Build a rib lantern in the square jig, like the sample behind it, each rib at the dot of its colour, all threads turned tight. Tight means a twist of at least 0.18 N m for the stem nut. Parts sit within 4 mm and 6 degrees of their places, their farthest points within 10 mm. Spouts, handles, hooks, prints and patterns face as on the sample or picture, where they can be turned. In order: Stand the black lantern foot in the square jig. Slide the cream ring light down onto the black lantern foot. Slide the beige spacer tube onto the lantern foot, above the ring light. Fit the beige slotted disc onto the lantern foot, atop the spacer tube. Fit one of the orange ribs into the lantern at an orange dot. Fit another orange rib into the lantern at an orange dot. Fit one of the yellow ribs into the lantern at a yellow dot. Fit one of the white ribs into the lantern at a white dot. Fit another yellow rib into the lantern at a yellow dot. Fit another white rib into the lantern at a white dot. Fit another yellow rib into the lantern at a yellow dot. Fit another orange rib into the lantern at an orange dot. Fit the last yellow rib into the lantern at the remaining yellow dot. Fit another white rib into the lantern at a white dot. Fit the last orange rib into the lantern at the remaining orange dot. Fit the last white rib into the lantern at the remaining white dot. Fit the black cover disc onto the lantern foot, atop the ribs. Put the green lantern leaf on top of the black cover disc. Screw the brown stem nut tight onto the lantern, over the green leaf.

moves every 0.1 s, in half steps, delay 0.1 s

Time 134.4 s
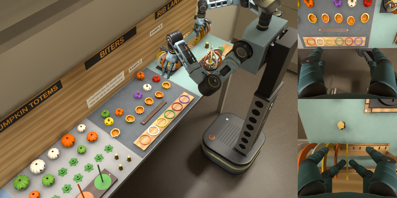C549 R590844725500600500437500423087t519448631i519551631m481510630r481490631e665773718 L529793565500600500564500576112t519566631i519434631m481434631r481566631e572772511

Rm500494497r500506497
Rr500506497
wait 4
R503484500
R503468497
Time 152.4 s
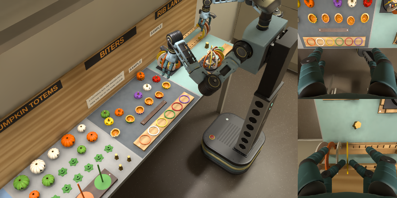C549 R600841737500600500436500423087t519448631i519551631m481512631r481488631e674771721 L529793565500600500564500576112t519566631i519434631m481434631r481566631e572772511

R503516500
hold
hold
hold
Rm500494498r500507497
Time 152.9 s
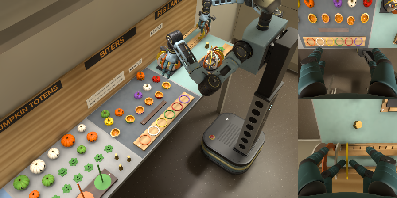C549 R600844737500600500436500423087t519448631i519551631m481512631r481488631e673772721 L529793565500600500564500576112t519566631i519434631m481434631r481566631e572772511

hold
Rm500494497
Rm500494497r500506497
Rr500506497
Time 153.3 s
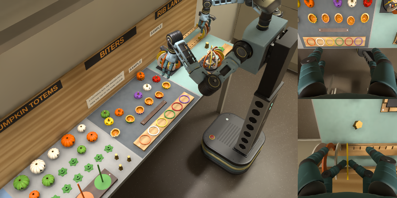C549 R600844737500600500436500423087t519448631i519551631m481509629r481492629e673772721 L529793565500600500564500576112t519566631i519434631m481434631r481566631e572772511

hold
hold
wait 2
R502484499
R502468499
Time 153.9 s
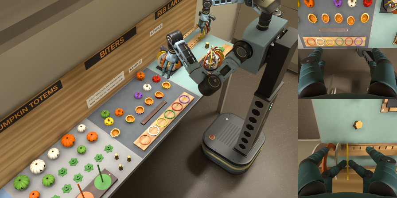C549 R600844737500600500436500423087t519448631i519551631m481508629r481492629e673772721 L529793565500600500564500576112t519566631i519434631m481434631r481566631e572772511

R500444494500506500500
R500428487500514500500
R499416467500534500500
R493414448500556500500e500458497
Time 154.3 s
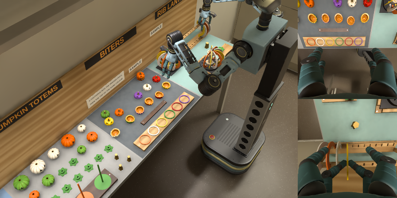C549 R600835736500600500433500426087t519448631i519551631m481508629r481492629e674770721 L529793565500600500564500576112t519566631i519434631m481434631r481566631e572772511

R489424428500574500500e493458495
R486438418497586500500
R485454414497592500500
R485466411497596500500
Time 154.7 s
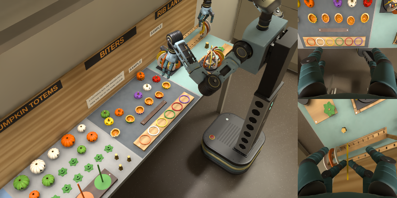C549 R597823725500600500408500460087t519448631i519551631m481508629r481492629e674763720 L529793565500600500564500576112t519566631i519434631m481434631r481566631e572772511

R485474411497596500500
R486482409497598500500e475482489
R486486409498598501500e471480488
R484490409498598501500e469478485
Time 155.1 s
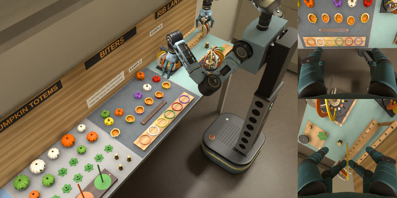C549 R594819710500600500401500515087t519448631i519551631m481508629r481492629e671760719 L529793565500600500564500576112t519566631i519434631m481434631r481566631e572772511

R485492411498598501500
R485492411498598501500
R486494409498598501500
R486494409498598501500
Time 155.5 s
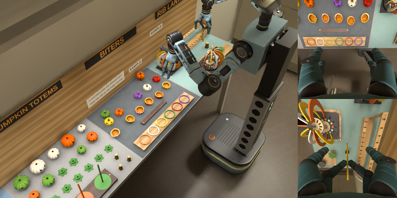C549 R591818695499600500424500565087t519448631i519551631m481508629r481492629e666757717 L529793565500600500564500576112t519566631i519434631m481434631r481566631e572772511

R486496409498598501500e457480474
R485498411498598501500e454480471
R485506414498594501500e455482468
R487518419498588501500e456492469
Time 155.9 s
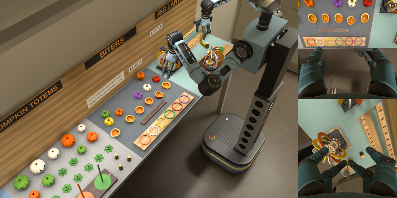C549 R588817679499600500471500596087t519448631i519551631m481508629r481492629e659754712 L529793565500600500564500576112t519566631i519434631m481434631r481566631e572772511

R490544435498572501500e460506474
R493570451498554501500
R497588471498534501500
R501592486
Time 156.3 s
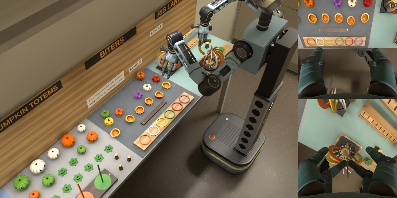C549 R586825668499600500511500599087t519448631i519551631m481508629r481492629e652754708 L529793565500600500564500576112t519566631i519434631m481434631r481566631e572772511

R503576495
R504556499
R504530499
R503512500
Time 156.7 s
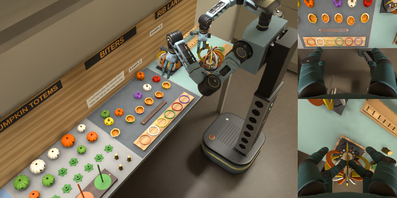C549 R586838667499600500516500599087t519448631i519551631m481508629r481492629e649760707 L529793565500600500564500576112t519566631i519434631m481434631r481566631e572772511

hold
hold
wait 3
R503502500500502500500
R504506499
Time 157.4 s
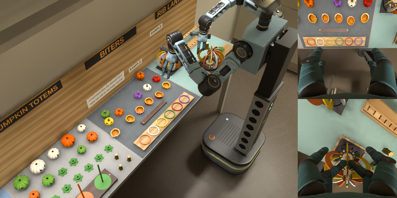C549 R586839667499600500516500599087t519448631i519551631m481508629r481492629e649761707 L529793565500600500564500576112t519566631i519434631m481434631r481566631e572772511

R504510499
R503512500
R503512500
R503512500
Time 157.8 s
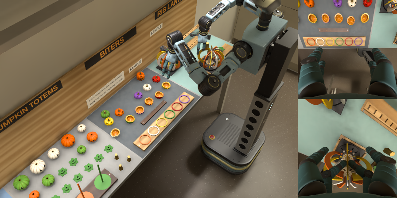C549 R586840667499600500517500599087t519448631i519551631m481508629r481492629e649762707 L529793565500600500564500576112t519566631i519434631m481434631r481566631e572772511

R503512500
R503512500
R503510500
Re497494497
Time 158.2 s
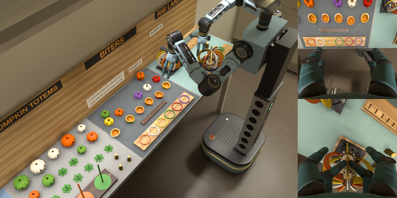C549 R586842667499600500517500599087t519448631i519551631m481508629r481492629e648763707 L529793565500600500564500576112t519566631i519434631m481434631r481566631e572772511

hold
hold
hold
hold
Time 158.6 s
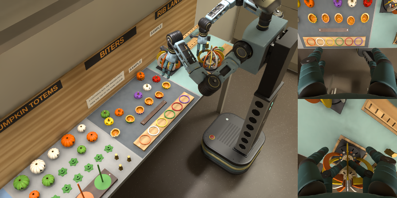C549 R586843667499600500517500599087t519448631i519551631m481508629r481492629e648762706 L529793565500600500564500576112t519566631i519434631m481434631r481566631e572772511

Rm500503500r500497500
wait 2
Rm500503500r500497500
Rm500502501r500498501
Rm500501501
Rm500499501r500500501
Rm500499501
Rr500500501
Rm500500501
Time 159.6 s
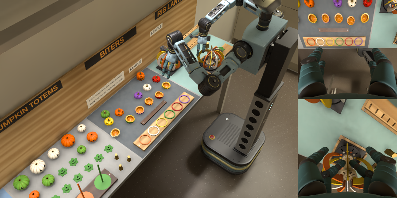C549 R586843667499600500517500599087t519448631i519551631m481512630r481488630e648762706 L529793565500600500564500576112t519566631i519434631m481434631r481566631e572772511

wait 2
R503478500
R504452502500498500500
R506416510500490500500
R509392524500476500500
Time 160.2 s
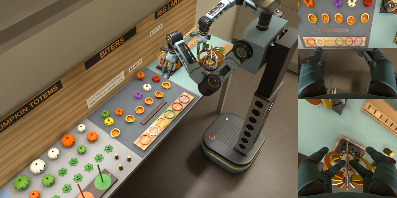C549 R586839667499600500516500599087t519448631i519551631m481512631r481488631e648761707 L529793565500600500564500576112t519566631i519434631m481434631r481566631e572772511

R515386545502456499500
R520394564502436499500
R523412580502422499500e554476527
R525430589500412500500e554484527
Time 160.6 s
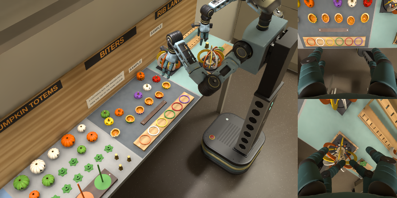C549 R588821675498600500490500600087t519448631i519551631m481512631r481488631e655755710 L529793565500600500564500576112t519566631i519434631m481434631r481566631e572772511

R526446596502408499500
R526458596500404497500
R527466597502404499500
R527474597502402499500
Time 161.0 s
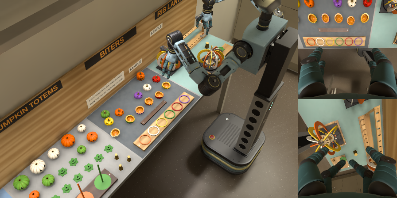C549 R592811691499600499441500581087t519448631i519551631m481512631r481488631e664753715 L529793565500600500564500576112t519566631i519434631m481434631r481566631e572771511

R528478599502402499500
R528482599502402499500e534508513
R528486599502402499500e530506511
R527488597502402499500e528504508
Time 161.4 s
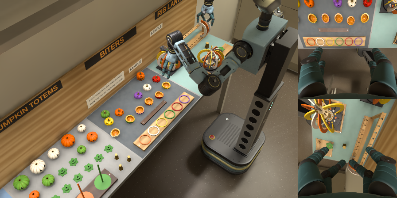C549 R596808707500600499407500536087t519448631i519551631m481512631r481488631e672755718 L529793565500600500564500576112t519566631i519434631m481434631r481566631e572771511

R527488597502400499500
R528492599502400499500
R528496599501400502500
R527502597501402502500
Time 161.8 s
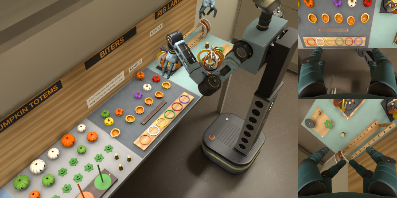C549 R600806724500600499402500480087t519448631i519551631m481512631r481488631e676757720 L529793565500600500564500576112t519566631i519434631m481434631r481566631e572772511

R526516590501410502500
R523538580503420500500e504518505
R517576561503438500500e500528506
R512612542503454500500e500540506
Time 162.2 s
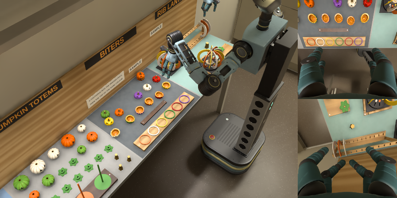C549 R604810739500600499424499435087t519448631i519551631m481512631r481488631e679760721 L529793565500600500564500576112t519566631i519434631m481434631r481566631e572772511

R509636524502472499500e498550504
R506638513e494554502
R504618505501494502500e493544501
R503592500
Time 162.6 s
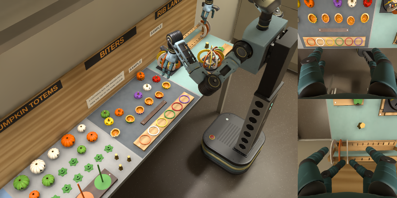C549 R605831744501600500436500423087t519448631i519551631m481512631r481488631e678767722 L529793565500600500564500576112t519566631i519434631m481434631r481566631e572772511

R503568497
R503552497
R502532499
R502516499
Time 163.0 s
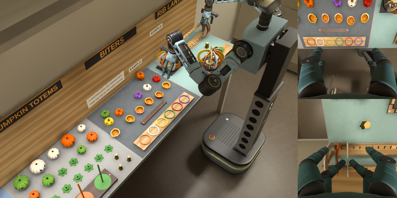C549 R605843743500600500436500423087t519448631i519551631m481512631r481488631e677772722 L529793565500600500564500576112t519566631i519434631m481434631r481566631e572771511

hold
hold
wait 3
Rm500493498r500506498
hold
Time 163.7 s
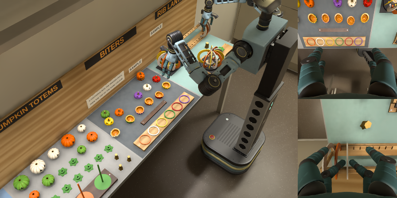C549 R605844743500600500436500423087t519448631i519551631m481512631r481488631e677773722 L529793565500600500564500576112t519566631i519434631m481434631r481566631e572771511

Rm500494497r500506497
Rm500494497r500506497
Rm500494497
hold
Rm500494498
hold
